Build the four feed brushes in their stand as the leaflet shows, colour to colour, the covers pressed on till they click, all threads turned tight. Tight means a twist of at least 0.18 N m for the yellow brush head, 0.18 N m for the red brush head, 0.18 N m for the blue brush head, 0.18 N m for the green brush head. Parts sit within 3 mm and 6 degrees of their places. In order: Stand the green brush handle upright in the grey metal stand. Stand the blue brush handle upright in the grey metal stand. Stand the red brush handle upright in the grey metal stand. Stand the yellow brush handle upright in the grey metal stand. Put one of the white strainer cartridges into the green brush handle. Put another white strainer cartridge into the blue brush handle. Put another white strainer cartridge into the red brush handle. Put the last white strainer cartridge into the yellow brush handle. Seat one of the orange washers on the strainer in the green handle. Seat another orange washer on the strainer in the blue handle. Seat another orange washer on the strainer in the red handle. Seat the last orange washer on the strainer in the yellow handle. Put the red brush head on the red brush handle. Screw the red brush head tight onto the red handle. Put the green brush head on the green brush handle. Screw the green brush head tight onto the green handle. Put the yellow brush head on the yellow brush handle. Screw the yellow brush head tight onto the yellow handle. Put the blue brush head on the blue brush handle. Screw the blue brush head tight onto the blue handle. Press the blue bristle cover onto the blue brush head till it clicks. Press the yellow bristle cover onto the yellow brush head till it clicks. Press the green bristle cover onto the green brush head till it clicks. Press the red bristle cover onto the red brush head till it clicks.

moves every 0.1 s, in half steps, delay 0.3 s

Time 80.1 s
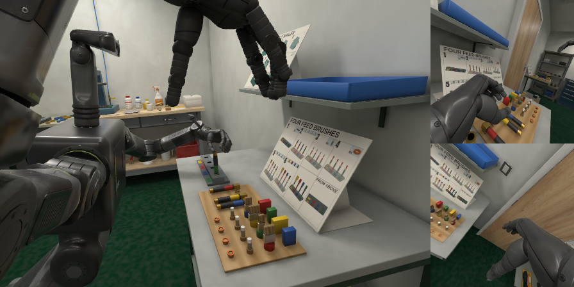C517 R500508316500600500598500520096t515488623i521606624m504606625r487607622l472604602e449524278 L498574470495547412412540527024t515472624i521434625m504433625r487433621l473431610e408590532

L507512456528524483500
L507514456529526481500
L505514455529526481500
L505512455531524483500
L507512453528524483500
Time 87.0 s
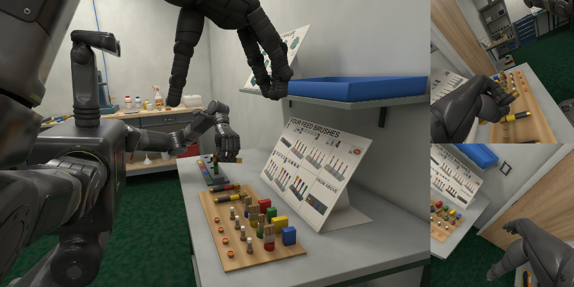C517 R500508316500600500598500520096t515488623i521606624m504606625r487607622l472604602e449524278 L501575450486593466460526588014t516468624i521439625m504440625r487441621l472442609e448580521

L488466569471476519500
L489468568472478517500
L488470567473478519500
L488472567473476519500
L487476568472476520500
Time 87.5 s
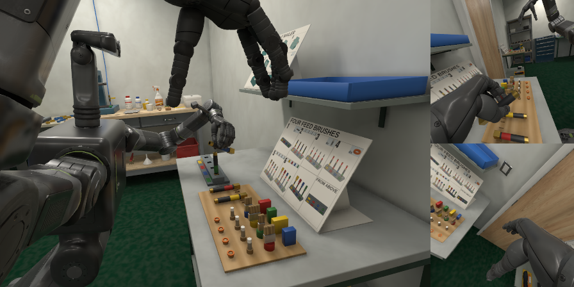C517 R500508316500600500598500520096t515488623i521606624m504606625r487607622l472604602e449524278 L499567465482579442438537569014t516468624i521439625m504440625r487441621l472442609e434581530

L487478568471476519500
L487484571471476519500
L487490571473476519500
L487498571473476519500e434490513
L487508568473478519500e434490511
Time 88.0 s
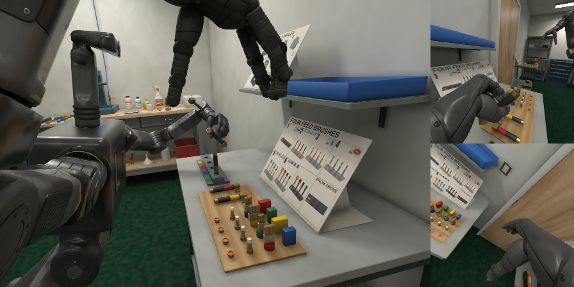C517 R500508316500600500598500520096t515488623i521606624m504606625r487607622l472604602e449524278 L496560481485560421421540545014t516468624i521439625m504440625r487441621l472442609e419581535

L488522561471478519500e438504504
L488534552471476519500t500477492i500515495m500505498e448532491
L489544545471476519500e453558476
L491552541473476519500e456560471
L492560537473476519500
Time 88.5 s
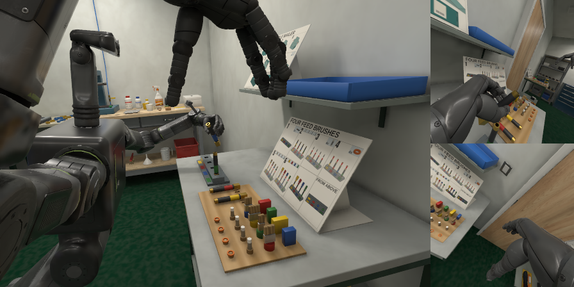C517 R500508316500600500598500520096t515488623i521606624m504606625r487607622l472604602e449524278 L493562497495538407408535519014t516468624i521439625m504440625r487441621l472442609e404580537

L490564533473476519500
L490568530472478517500
L492566528472478517500
L493560524476480516500
L495548517483486511500
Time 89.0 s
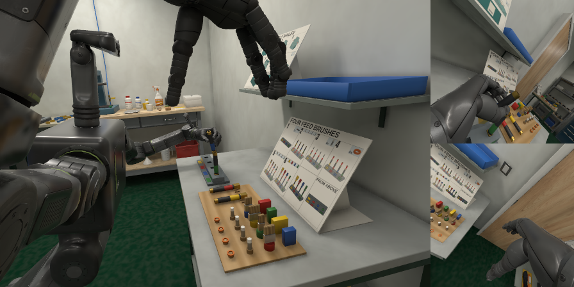C517 R500508316500600500598500520096t515488623i521606624m504606625r487607622l472604602e449524278 L491575506511515402403521492014t515469624i522439625m504440625r487441621l472442609e392592531

L497528509492492506500
hold
hold
hold
hold
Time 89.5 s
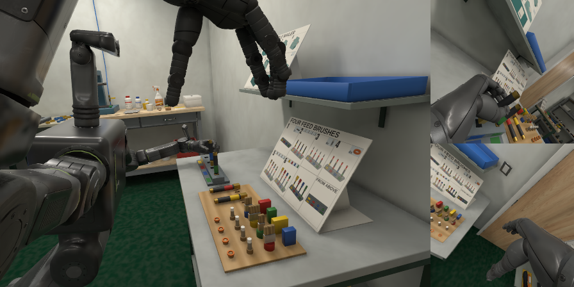C517 R500508316500600500598500520096t515488623i521606624m504606625r487607622l472604602e449524278 L490586511523501403403510477014t515469624i522439625m504440625r487441621l472442609e384599525

hold
L501500499
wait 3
L503498500496500504500
L506500497492502509500t502477492i498515494r500502500
L510502496500502517500e504490510
L514504491510500524500
L517504491517498528500m501505498r501503499
L515506490519500527500
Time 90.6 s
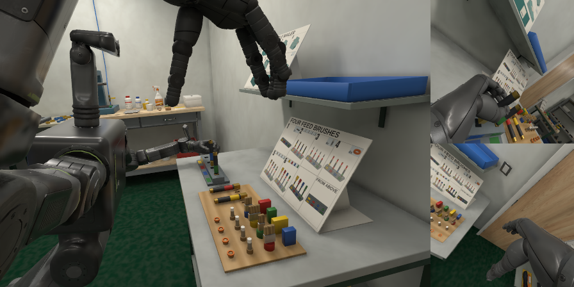C517 R500508316500600500598500520096t515488623i521606624m504606625r487607622l472604602e449524278 L491586510522500403403507478014t515468624i521439625m504440625r487440621l472442609e384599525

L510508493513500518500
L504506496
L506506497
L507502496499500499500
L501502499494500492500
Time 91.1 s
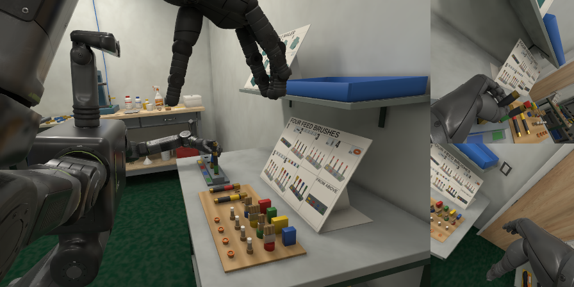C517 R500508316500600500598500520096t515488623i521606624m504606625r487607622l472604602e449524279 L494588509521514403403490478014t515468624i520439625m504440625r488441622l472442609e385589532

L493506504489500483500
L486508509488500480500
L486506509489500483500
L487504507490500485500
L489504506489500486500
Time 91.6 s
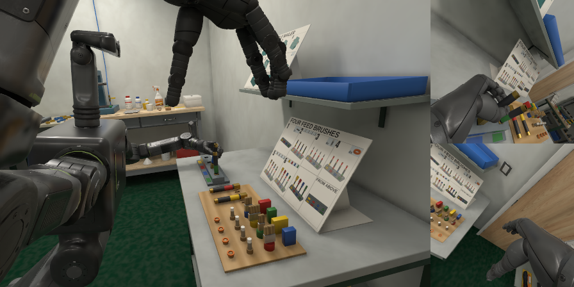C517 R500508316500600500598500520096t515488623i521606624m504606625r487607622l472604602e449524278 L494590508522511403403493478014t515469624i520439625m504440625r488441621l472442609e386593529

L493502504493500490500
hold
hold
L500500500
hold
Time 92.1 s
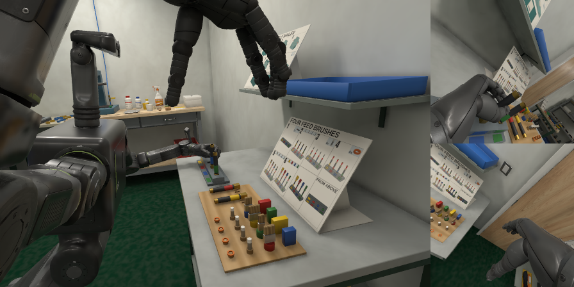C517 R500508316500600500598500520096t515488623i521606624m504606625r487607622l472604602e449524278 L491591510522500403403504478014t515469624i520439625m504440625r488441621l472442609e385602523

L500504500
L500510500499500499500
L499516501
L499518501499500499500
L499514501499500499500t501488496i500508497m500502499r500501500
L499508499t501500500i500500501m500501500r500501500
Lt500501500i500499500m500499500r500499500l500499500
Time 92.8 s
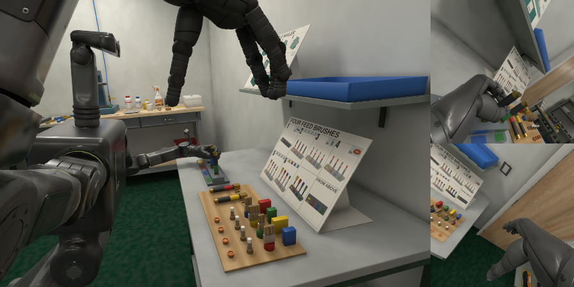C517 R500508316500600500598500520096t515488623i521606624m504606625r487607622l472604602e449524278 L491593510522499403403505478014t515469624i520439625m504440625r488441621l472442609e386604522

L500500500t500501500i500499500m500498500r500498500l500498500
Lt500501500i500498500m500497500r500497500l500497500
Lt500502500i500497500m500497500r500497500l500497500
Lt500504500i500495500m500496500r500494500l500491500
Lt500503500i500497500l500491500
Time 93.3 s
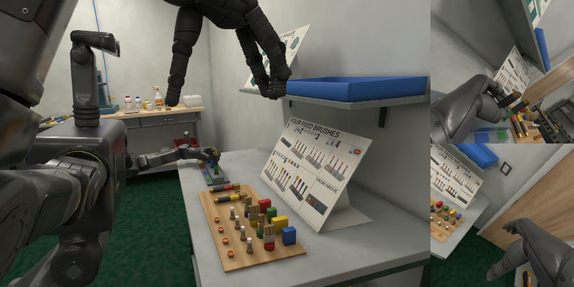C517 R500508316500600500598500520096t515488623i521606624m504606625r487607622l472604602e449524278 L491595510522498403403505478018t515471625i520438626m504438625r488440622l472441609e386605521

Lt500501500i501498500m500498500r500496500
Lm500499500
hold
hold
L500472500
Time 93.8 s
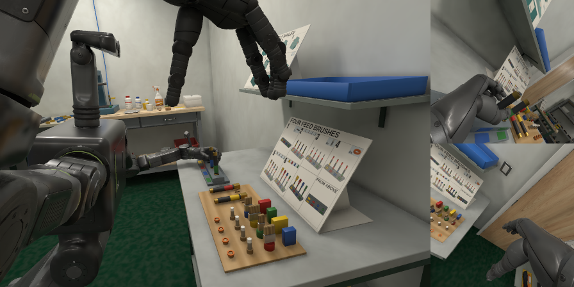C517 R500508316500600500598500520096t515488623i521606624m504606625r487607622l472604602e449524278 L491595510522498403403505478026t515474625i520433626m504434625r488433622l472431609e386605521

L500444500
L500422500e495464526
L500420500e495462528
L500418500e497462528
L501420499501502499500t500499500i500501500m500501500r500501500l500501500e503466525
L503424489507506496500e513466524
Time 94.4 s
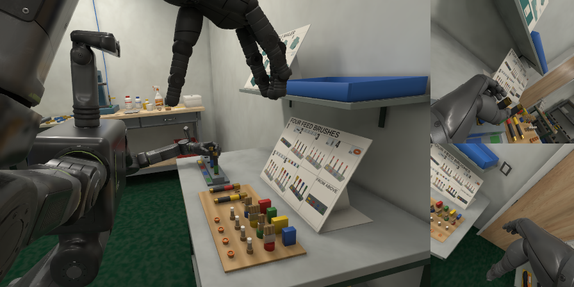C517 R500508316500600500598500520096t515488623i521606624m504606625r487607622l472604602e449524278 L491586510522498403403505478026t515474625i521433626m504433625r488432622l472430609e385601524

L504434479514512489500e524468524
L507454467521518484500e537476519
L509472462525522483500
L511486457529524481500
L509492456528524480500
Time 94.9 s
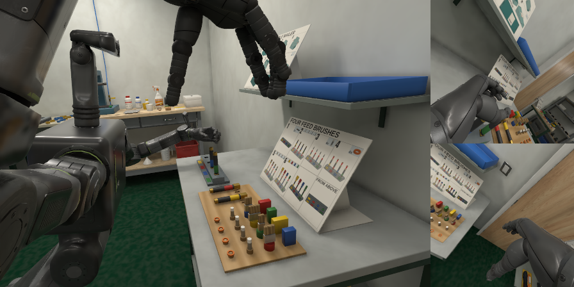C517 R500508316500600500598500520096t515488623i521606624m504606625r487607622l472604602e449524278 L491568508519502402402509482025t515473625i521434626m504434625r488433622l472431609e387592530

L509494456528524480500
L508494455528524480500
L508494455529526481500
L508498455528524480500
L508500457528524480500
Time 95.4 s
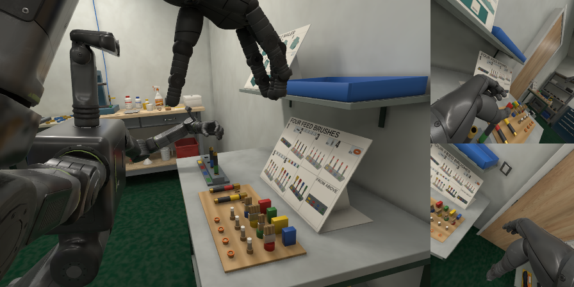C517 R500508316500600500598500520096t515488623i521606624m504606625r487607622l472604602e449524278 L493565498501523403404526505024t515473625i521434626m504434625r488433622l472431609e398589533

L507502459528524480500
L505504460529524481500
L505508460528524480500
L505510460528524480500
L505514463529524478500
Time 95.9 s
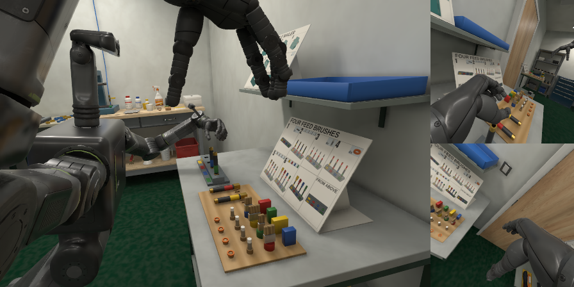C517 R500508316500600500598500520096t515488623i521606624m504606625r487607622l472604602e449524278 L494566488487547413413537533024t515473625i521434626m504434625r488433622l472431609e412588533

L504516465529524478500
L504518465528524480500
L504520465528524480500
L502524466528524480500
L502526469528524480500
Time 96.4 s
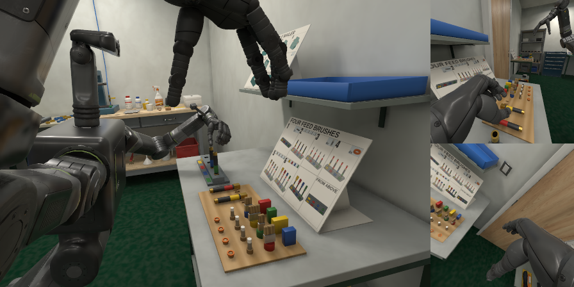C517 R500508316500600500598500520096t515488623i521606624m504606625r487607622l472604602e449524278 L496570479481570431429539559024t515473625i521434626m504434625r488433622l472431609e424587531

L501530470529524481500
L501530470529524478500
L500532469528524480500
L498530470528524480500
L498532470528524480500
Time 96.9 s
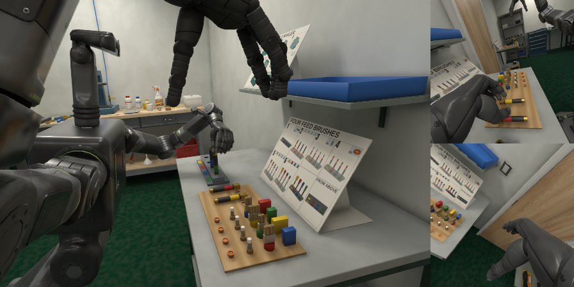C517 R500508316500600500598500520096t515488623i521606624m504606625r487607622l472604602e449524278 L497577472481587454450531580024t515473625i521434626m504434625r488433622l472431609e433585527

L500534472528524480500
L501540470528524480500
L500554472527524481500
L498566476525522483500
L497572483517514489500
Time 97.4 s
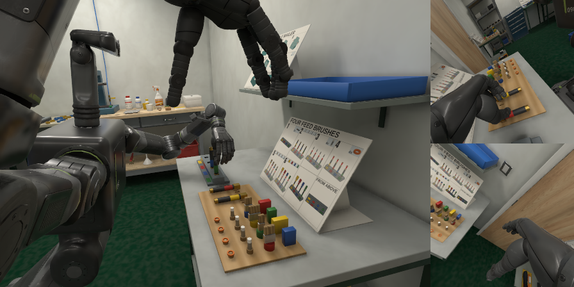C517 R500508316500600500598500520096t515488623i521606624m504606625r487607622l472604602e449524278 L498586465490598480472516595024t515473625i521434626m504434625r488433622l472431609e440585524

L499566493
L497542500
hold
hold
L499498501
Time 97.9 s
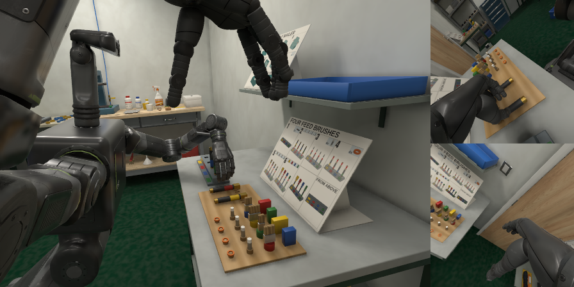C517 R500508316500600500598500520096t515488623i521606624m504606625r487607622l472604602e449524278 L498601461500600498487502599024t515473625i521434626m504434625r488433622l472431609e441589521

hold
hold
hold
L497498503
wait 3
L499514501
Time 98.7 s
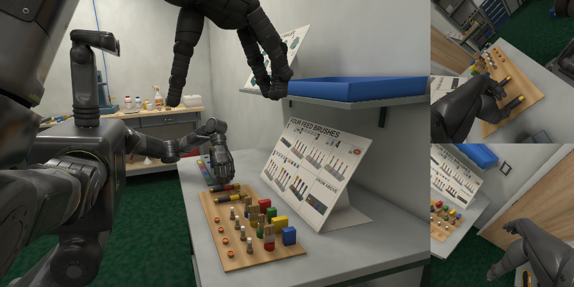C517 R500508316500600500598500520096t515488623i521606624m504606625r487607622l472604602e449524278 L498603461500600498487502599024t515473625i521434626m504434625r488433622l472431609e439590521

L499530501
L497538503
L497534503
L499526501
L500518500
hold
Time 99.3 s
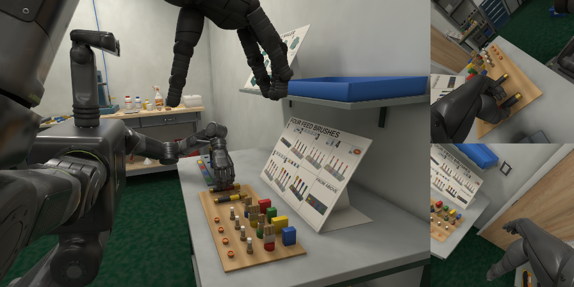C517 R500508316500600500598500520096t515488623i521606624m504606625r487607622l472604602e449524278 L498609461500600498487502599024t515473625i521434626m504434625r488433622l472431609e438592521

L499504501
hold
Lt500494500i500506500m500505500r500505500l500505500
hold
Lt500494500i500506500m500505500r500505500l500505500
Lt500498499i500502499m500505500r500505500l500505500
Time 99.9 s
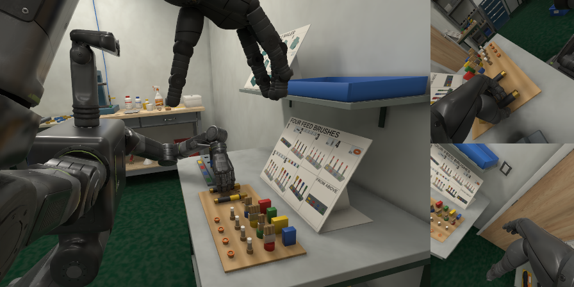C517 R500508316500600500598500520096t515488623i521606624m504606625r487607622l472604602e449524278 L498612461500600498487502599024t515473625i521434626m504434625r488433622l472431609e436594521

Lt500496499i500503499m500501500r500507500l500506500
Lt501487496i499507498m500502499l501505500
Lt502477493i499511497m500504498r500503499
Lt502472490i499513495m500506497r500505498
hold
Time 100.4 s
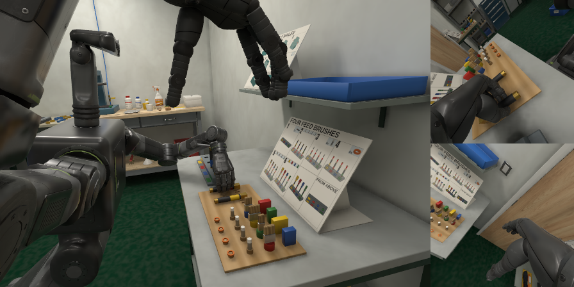C517 R500508316500600500598500520096t515488623i521606624m504606625r487607622l472604602e449524278 L498612461500600498487502599017t515471625i521439626m504440626r488441622l472440609e436593521

Li500514495m500506497l500501500
hold
hold
L499476501
L499450501
L499430501
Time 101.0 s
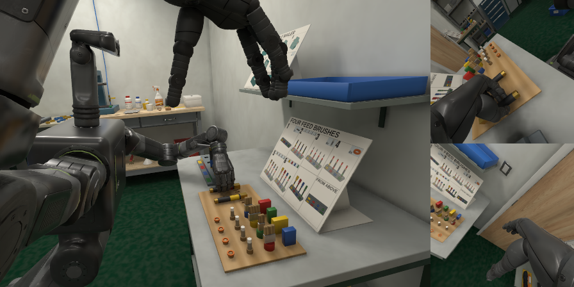C517 R500508316500600500598500520096t515488623i521606624m504606625r487607622l472604602e449524278 L498612461500600498487502599014t516469625i522439626m504440625r487441622l473443609e436594521

L499428501
L499428504497498500500
L499428510494494503500
L497428520486488509500
L496426530480484514500t500475491i498515495r501506498
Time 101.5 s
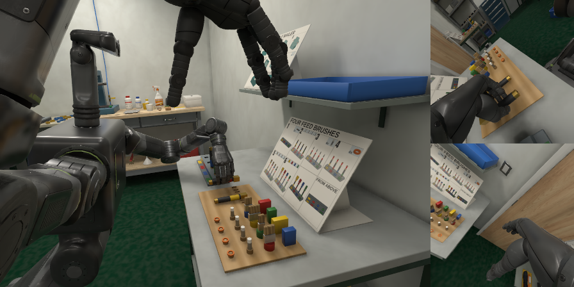C517 R500508316500600500598500520096t515488623i521606624m504606625r487607622l472604602e449524278 L498602461500600498487502599014t516468625i522439626m504440625r487442622l473444609e440590521

L495428540476480516500e488476521
L495434542472478517500e482480524
L495436542471476519500
L495438542471476519500
L495438542473476519500
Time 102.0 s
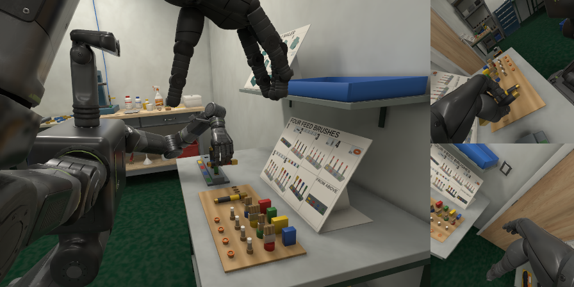C517 R500508316500600500598500520096t515488623i521606624m504606625r487607622l472604602e449524278 L497585466493599486476512596014t516468625i520439626m504440625r487443622l473444609e441583524

L495442545473474519500
L493448547471476519500
L492456551471476519500
L489464557471476519500
L489470560473476519500t499475490
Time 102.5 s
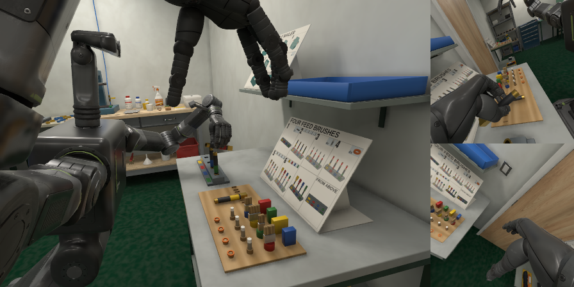C517 R500508316500600500598500520096t515488623i521606624m504606625r487607622l472604602e449524279 L496569475484590460454529584014t516468625i520439626m504440625r487443622l473444609e436580529

L488480564473476519500
L488486567473476519500
L488494572471476519500
L488498575471476519500
L488504575471476519500t498476491i500516494r501505498
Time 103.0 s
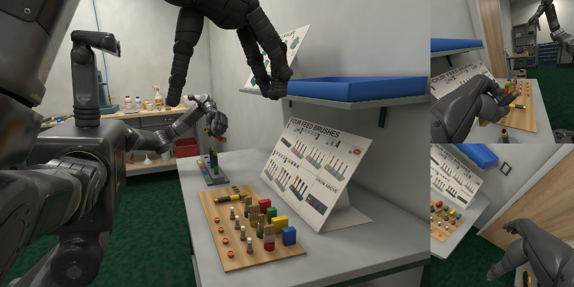C517 R500508316500600500598500520096t515488623i521606624m504606625r487607622l472604602e449524278 L494560488482575436433539564014t516468625i520439626m504440625r487443622l473444609e426580533

L487506574472476520500e445498511
L487510571473476519500
L487514565473476519500
L488524561472476517500
L488532555471476519500
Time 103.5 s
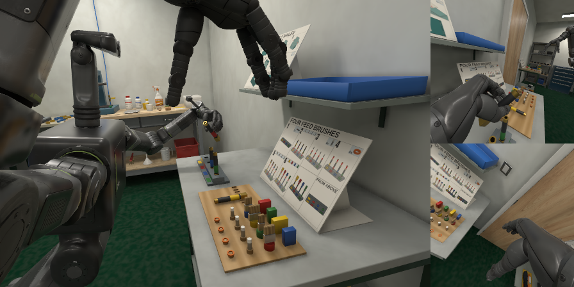C517 R500508316500600500598500520096t515488623i521606624m504606625r487607622l472604602e449524278 L491560505487553416416539538014t516468625i520439626m504440625r487443622l473444609e413581536

L488540550472478517500e462532488
L489548545472476520500e464542482
L492556540472476520500
L492562534472476520500t497475491
L492566531472478517500
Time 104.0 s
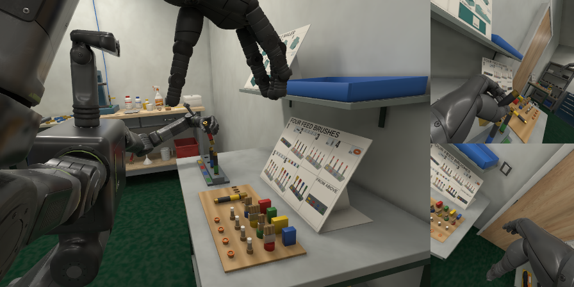C517 R500508316500600500598500520096t515488623i521606624m504606625r487607622l472604602e449524278 L488565519499531405406532511014t516468625i520439626m504440625r487443622l473444609e401584536

L492568528472478517500
L493560524478480514500e478546468
L495548517483484511500
L497528509490492507500
hold
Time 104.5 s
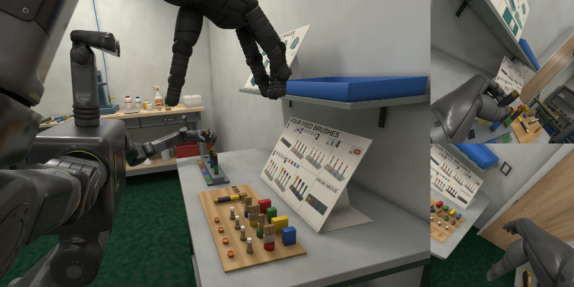C517 R500508316500600500598500520096t515488623i521606624m504606625r487607622l472604602e449524278 L487580528516508402402516485014t515469625i520440626m504440625r487443622l473444609e392594530

L500500500
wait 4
L503496497
hold
hold
hold
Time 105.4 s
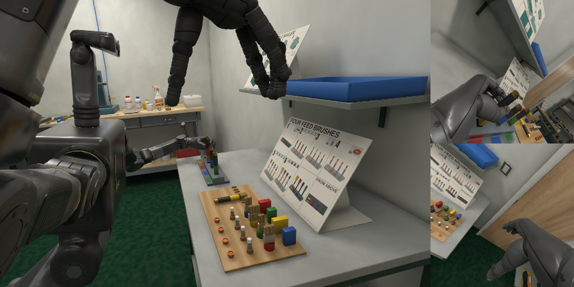C517 R500508316500600500598500520096t515488623i521606624m504606625r487607622l472604602e449524278 L486586531523501403403509477014t515469625i520440626m504440625r487443622l473444609e390599526

L507502496507500510500
L514504491513500521500
L518504487519500527500
L517506489517502525500
L511506491511500517500
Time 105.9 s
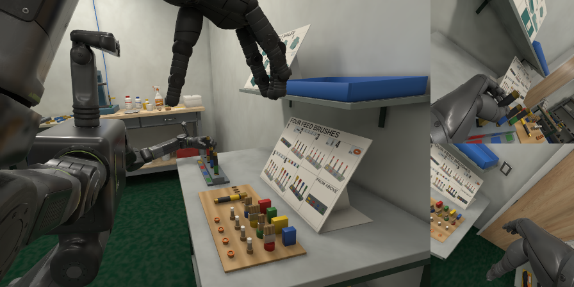C517 R500508316500600500598500520096t515488623i521606624m504606625r487607622l472604602e449524278 L487587530522504403403506478014t515469625i520440626m504440625r487443622l473444609e390599527

L507506496504500507500
L506506494i501515495m501505498r501506497
L507502496497500497500
L500502500493500490500
L492504506489500483500
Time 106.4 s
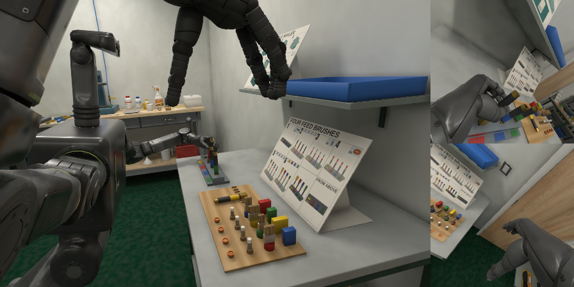C517 R500508316500600500598500520096t515488623i521606624m504606625r487607622l472604602e449524278 L490589528520517404403494478014t515469625i520440626m504440625r487442622l473444609e390591531

L489508509490500482500
L489508509489500483500
L489506509490500485500
L487506507490500485500
hold
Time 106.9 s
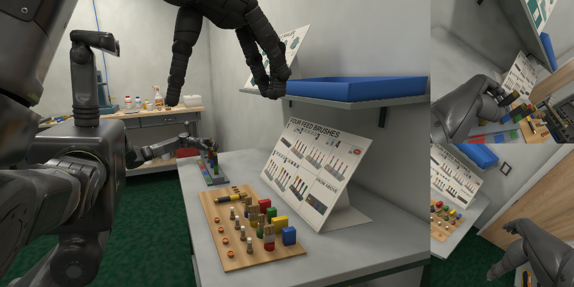C517 R500508316500600500598500520096t515488623i521606624m504606625r487607622l472604602e449524278 L489590529522508403402502479014t516469625i522440626m504441625r488443621l473444609e391596528

hold
hold
hold
L500506500499500499500
L499512501
L499518501497500497500
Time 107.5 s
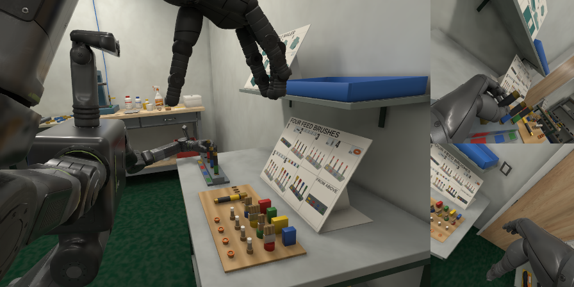C517 R500508316500600500598500520096t515488623i521606624m504606625r487607622l472604602e449524278 L487591530522501402403509478014t515469625i522440626m504441625r488443621l473444609e392601525

L499518501t498480493i498510496m500503499r500503498
Lt499493498i499503499m500501500r500501499
L500504500t500501500i501500500m500499500r500499500
Lt500501500i501499500l500498500
Lt500501500i501498500m500498500r500498500l500497500
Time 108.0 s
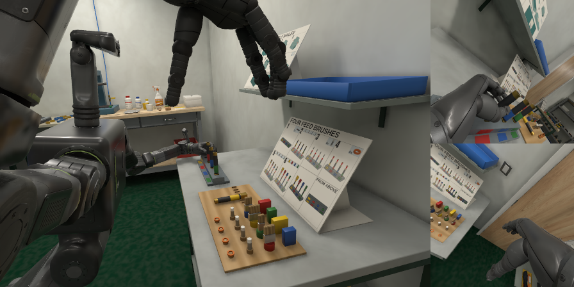C517 R500508316500600500598500520096t515488623i521606624m504606625r487607622l472604602e449524278 L487594530522500402403510478014t515469625i521440626m504440625r487442621l473444609e392603524

Lt500502500i500498500m500497500r500497500l500497500
Lt500505500i500494500m500494500r500493500l500493500
Lt500504500i499495500r500492500l500491500
Lt500501499l500491500
Li499499499
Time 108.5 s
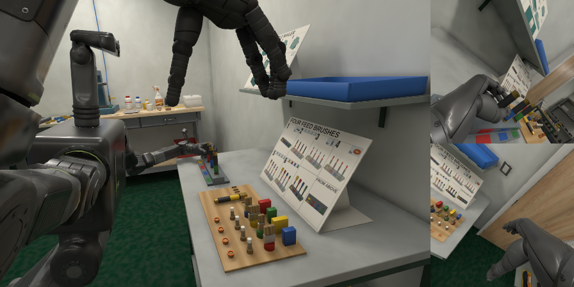C517 R500508316500600500598500520096t515488623i521606624m504606625r487607622l472604602e449524278 L487595530522500402403510478021t516473625i523437626m504437625r487439621l473440609e393603524

Li499500499
Lt499499500
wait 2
L500472500
L500444500
L500422500e488470521
L500420500
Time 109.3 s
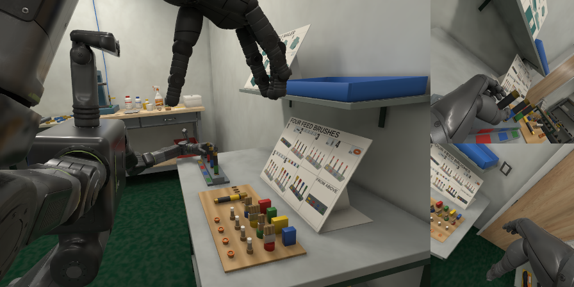C517 R500508316500600500598500520096t515488623i521606624m504606625r487607622l472604602e449524278 L487595530522500402403510478026t515474624i521432625m504433625r487432621l473430609e393603524

L500418500
L500418497501500499500t500499500i500501500m500501500r500501500l500501500
L503424486506504494500t501496499
L507432470511510491500t500499500
L511452452518518487500
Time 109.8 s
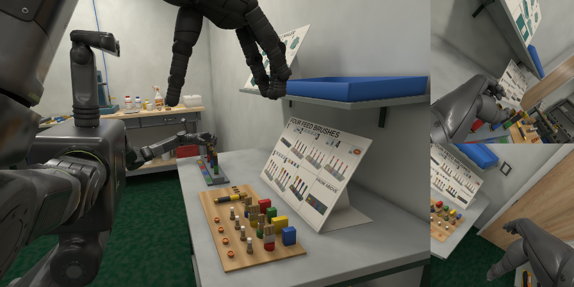C517 R500508316500600500598500520096t515488623i521606624m504606625r487607622l472604602e449524278 L487578530522500402403510478026t515474624i521432625m504433625r487432621l473430609e391597528

L513472440525522483500e530482512
L515488433529524481500
L515492431529524481500
L513496429529524481500
L515496428529524481500
